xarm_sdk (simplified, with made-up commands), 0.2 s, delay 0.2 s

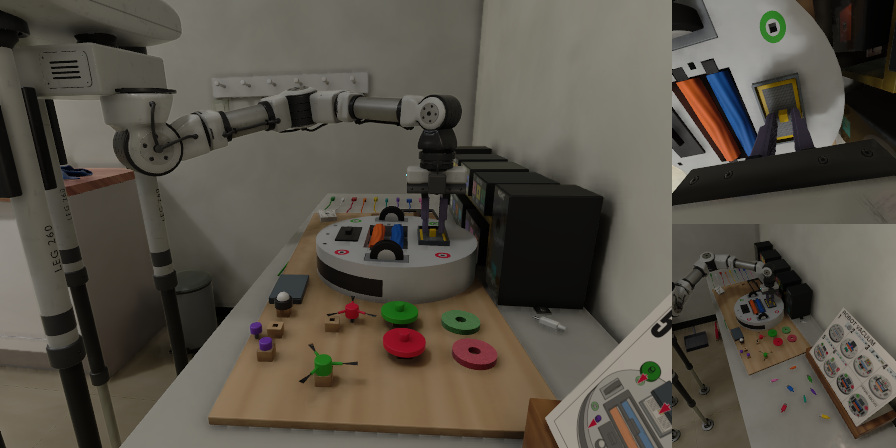R 803 64 106, 0 0 -100, 100 -3 0, 21. Base. Camera 720 -696 339, -15 95 -29, 99 15 -2
arm.set_servo_cartesian([803.4, 63.7, 106.2, 179.9, 0.0, 88.4])
arm.set_gripper_position(159)
base.move(0.0, 0.0, 0.0)

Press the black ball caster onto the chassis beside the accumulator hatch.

arm.set_servo_cartesian([749.6, 19.4, 138.8, 179.8, 0.0, 83.0])
arm.set_gripper_position(353)
base.move(-0.1, 0.0, 0.0)
